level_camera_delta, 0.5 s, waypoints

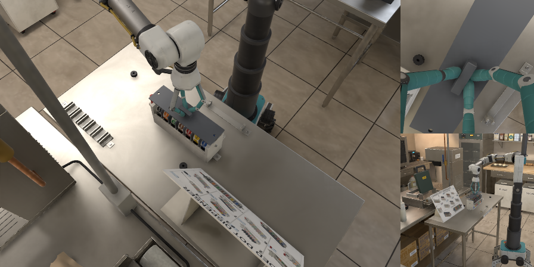R -35 841 547, -2 100 -4, 67 4 75, 10, tips 0 -16 199, 7 6 198, -6 6 198. Base. Camera 998, 1 88 48, 100 -1 0

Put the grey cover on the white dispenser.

R502506501499499502490t500511496i498492498m501490498 B500500500
